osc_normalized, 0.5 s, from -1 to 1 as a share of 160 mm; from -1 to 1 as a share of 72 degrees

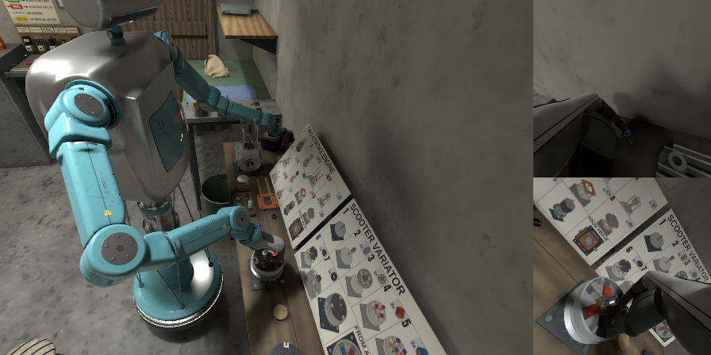R 468 -280 97, 4 -17 -99, 98 21 0, 9, tips 16 30 125, 15 64 126, 6 44 71. L 546 451 15, 38 -20 -90, -47 -88 0, 5, tips 16 -33 124, 15 -62 125, 7 -44 69. Base. Camera 445 -732 836, -1 75 -66, 100 6 6

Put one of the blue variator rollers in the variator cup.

[-0.009, 0.035, 0.155, 0.012, 0.014, -0.014, 0.83, 0.000, 0.000, 0.000, 0.000, 0.000, 0.000, 0.000, -0.002, 0.012, 0.009, -0.008, 0.225, 0.002, -0.004, -0.003, 1.00, 0.000, 0.000, 0.000, 0.000, 0.000, 0.000, 0.000, 0.000, 0.000, 0.000, 0.000, 0.000]
